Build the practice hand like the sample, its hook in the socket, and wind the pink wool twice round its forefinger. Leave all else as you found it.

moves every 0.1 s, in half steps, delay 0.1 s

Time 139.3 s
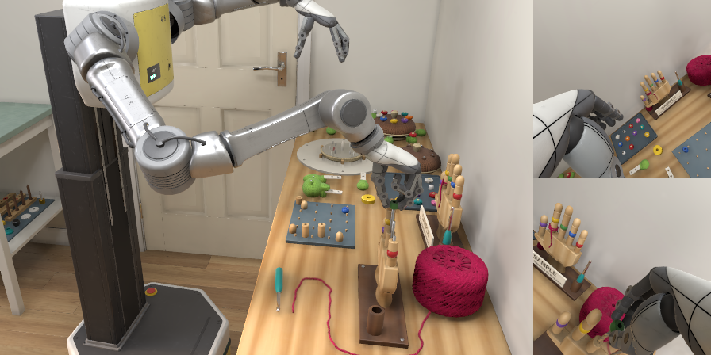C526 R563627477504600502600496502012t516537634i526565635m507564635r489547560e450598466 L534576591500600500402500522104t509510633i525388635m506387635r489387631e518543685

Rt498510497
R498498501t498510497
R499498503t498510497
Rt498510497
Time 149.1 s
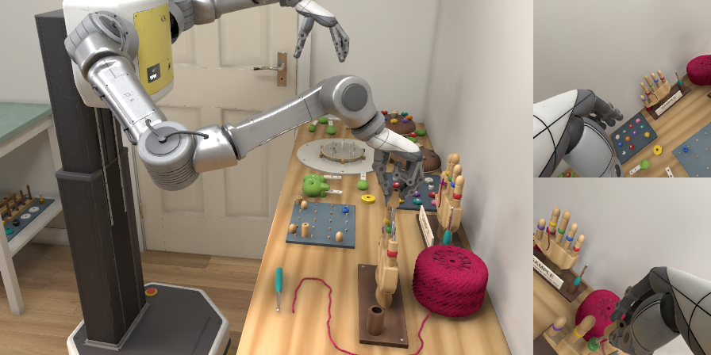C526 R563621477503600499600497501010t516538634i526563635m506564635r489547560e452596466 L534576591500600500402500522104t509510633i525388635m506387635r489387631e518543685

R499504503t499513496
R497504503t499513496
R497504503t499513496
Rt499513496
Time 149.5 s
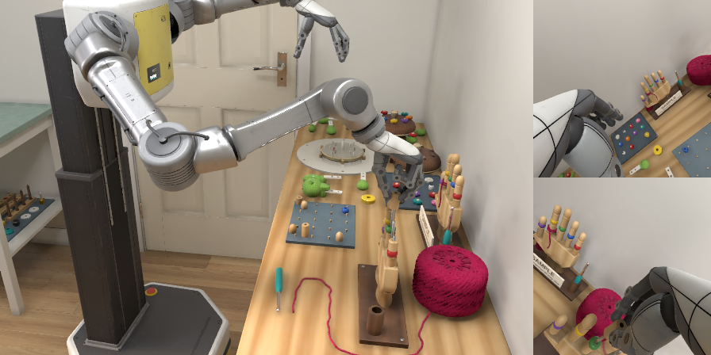C526 R563622477503600499600497502010t516537634i526563635m506564635r489547560e452597467 L534576591500600500402500522104t509510633i525388635m506387635r489387631e518543685

R498500501t499513496
Rt499513496
Rt498513496
Rt498513496
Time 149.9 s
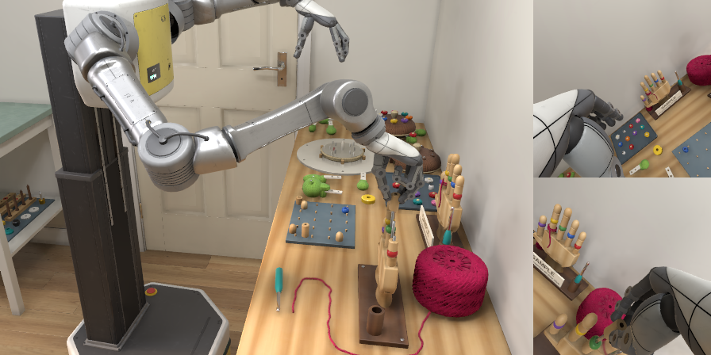C526 R563623477503600499600497502010t516537634i526563635m506564635r489547560e452597467 L534576591500600500402500522104t509510633i525388635m506387635r489387631e518543685

Rt498513496
Rt498514496
R496496501t498514496
Rt498513496
Rt498513496
Rt498513496
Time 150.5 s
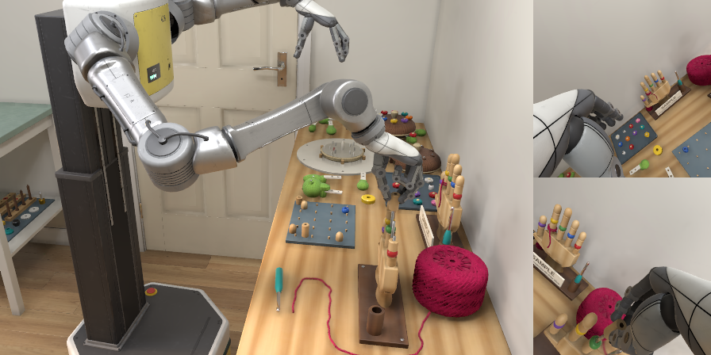C526 R563623477503600499600497502010t516537634i526563635m506564635r489547560e452597467 L534576591500600500402500522104t509510633i525388635m506387635r489387631e518543685

Rt498513496
R496508501t498513496
R496528501t498513496
R499542503t497513496
R499544503t497513496
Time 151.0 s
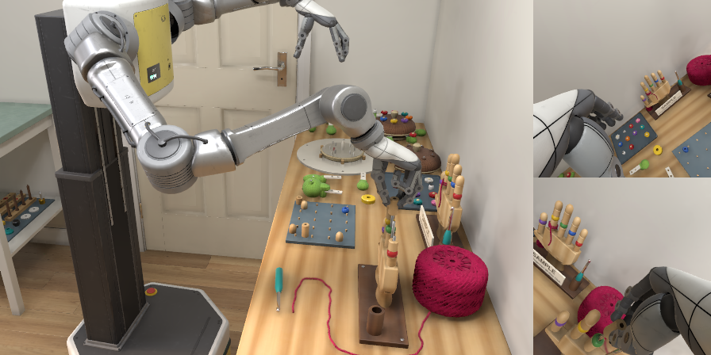C526 R563627477503600499600497502010t516537634i526563635m506564635r489547560e451598467 L533576591500600500402500522104t509510633i525388635m506387635r489387631e518543685

R498532501t499507498i499496499m500497499
R498516501t500501500i500501500m500500501
Rt500499500m500501500
R496500501
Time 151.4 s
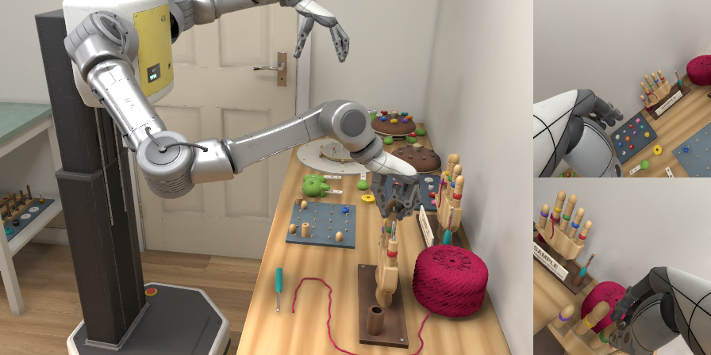C526 R563633477503600499600497502012t516536634i526564636m506564636r489547560e450602468 L534576591500600500402500522104t509510633i525388635m506387635r489387631e518543685

Rt500499500i500501500m500501499
Rm500501500
Rt499496500i500504500m500505500
Rm500504500
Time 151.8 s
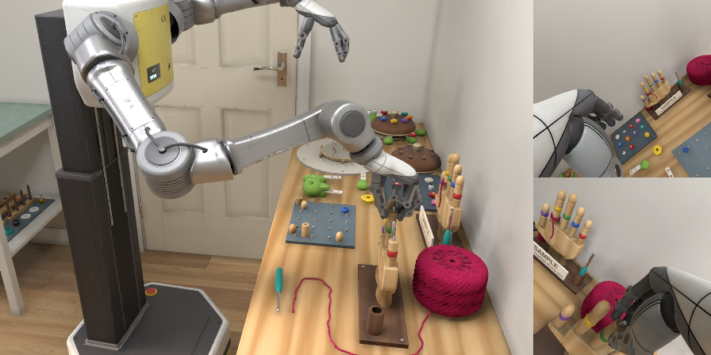C526 R563633477503600499600497502014t516535634i526566636m506566636r489547560e450602468 L534576591500600500402500522104t509510633i525388635m506387635r489387631e518543685

R499482503t500498500r500499502
R499458503t500499500r500498505
R492446518r500499506e510476492
R479454549500502500500m501500500r500499506
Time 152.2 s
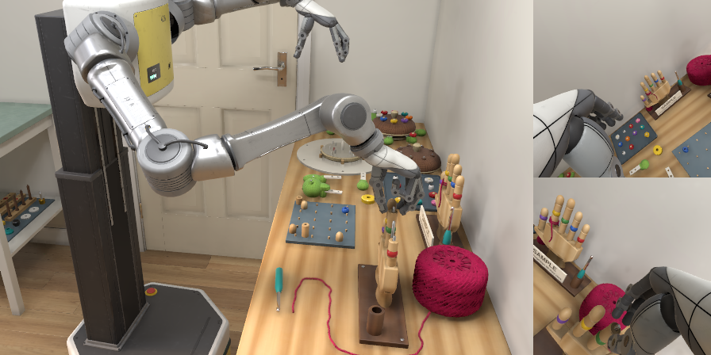C526 R563628477503600499600497502021t515532634i526569636m506570635r489545564e451600468 L534576591500600500402500522104t509510633i525388635m506387635r489387631e518543685

R468478577500504500500i499501500r500499505
R464506592501504502500r500498504
R463526601501504502500r500499503
R462532604501506502500
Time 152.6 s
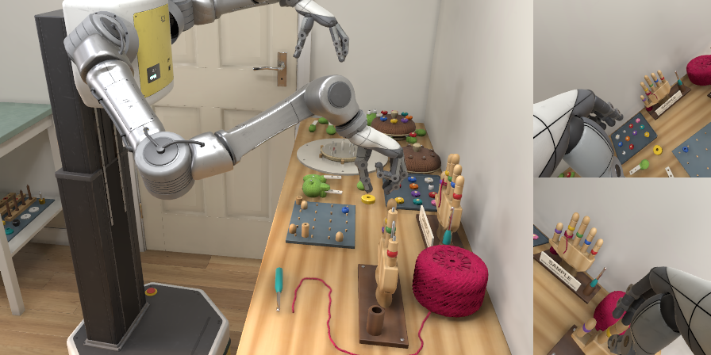C526 R556625493503600499600497499022t515532634i525570636m507569635r489544570e449602468 L533576591500600500402500522104t509510633i525388635m506387635r489387631e518543685

R461530602
R461530602501504502500
R461532602501504502500
R461530602501506502500
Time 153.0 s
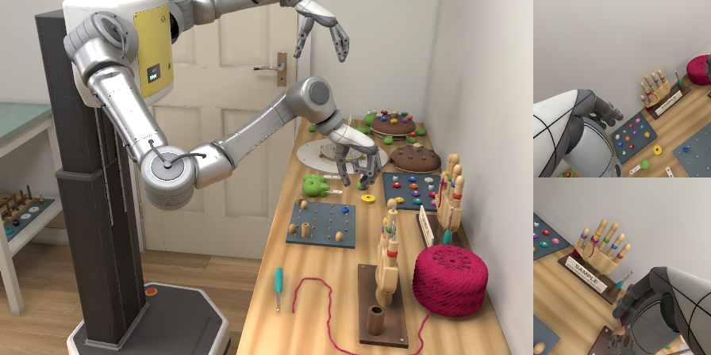C526 R548632514502600499600498495022t515532634i525570636m507569635r489544571e449612474 L534576591500600500402500522104t509510633i525388635m506387635r489387631e518543685

R461530602501506502500
R460530600
R462530599501504502500
R462530599503504501500
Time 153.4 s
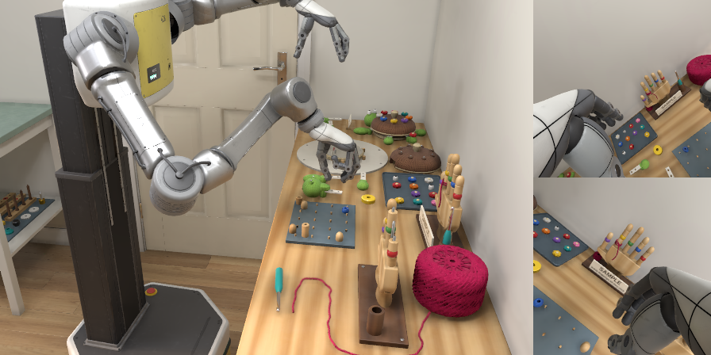C526 R540639535502600499600498492022t515532634i525570636m507569635r489544571e450621484 L534576591500600500402500522104t509510633i525388635m506387635r489387631e518543684

R460532600501506502500e510534558
R461532602e511532560
R462536599500504500500e508532564
R464546592501504502500e499534563
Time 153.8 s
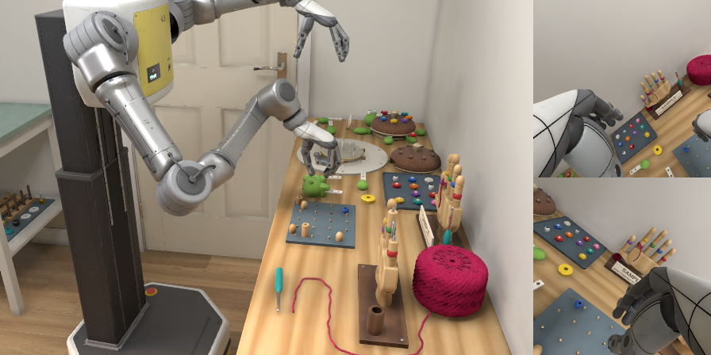C526 R532646556501600499599499488022t515532634i525570636m507569635r489544571e452629497 L534576591500600500402500522104t509510633i525388635m506387635r489387631e518543684

R467560580501504502500e491534558
R474578564e480534547
R481582544502502499500e475528529
R489574522502502499500
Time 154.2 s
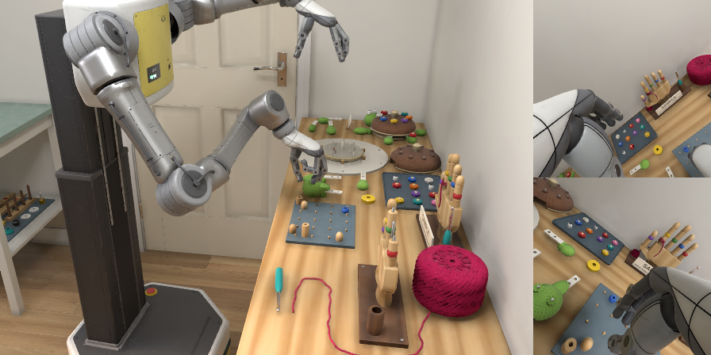C526 R526660572500600499599500485022t515532634i525570636m507569635r489544571e449636508 L534576591500600500402500522104t509510633i525388635m506387635r489387631e518543684

R494550507
R497522499
hold
hold
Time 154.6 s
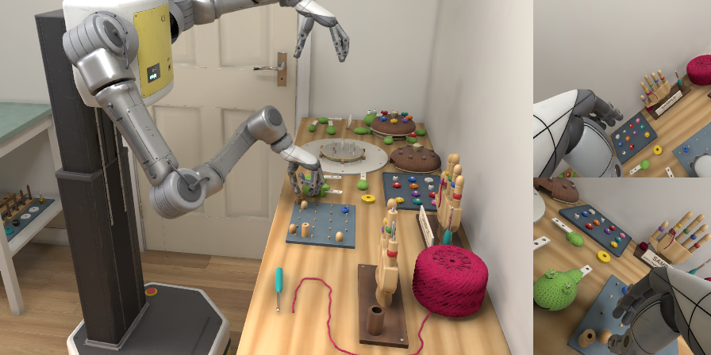C526 R525669574500600500599500484022t515532634i525570636m507569635r489544571e445639511 L534576591500600500402500522104t509510633i525388635m506387635r489387631e518543685

hold
R498498501
hold
R497498499
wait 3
R497518499
R498538501
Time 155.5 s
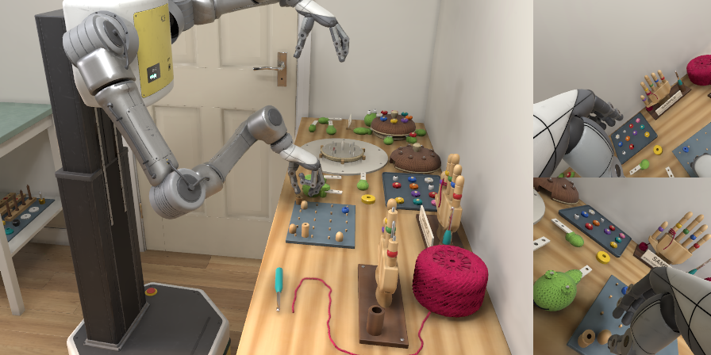C526 R525669574501600500599499485022t515532634i525570636m507569635r489544571e445639510 L534576591500600500402500522104t509510633i525388635m506387635r489387631e518543685

R498546501
R497540499
R497526499
R497510499t500502500i500498500m500498500
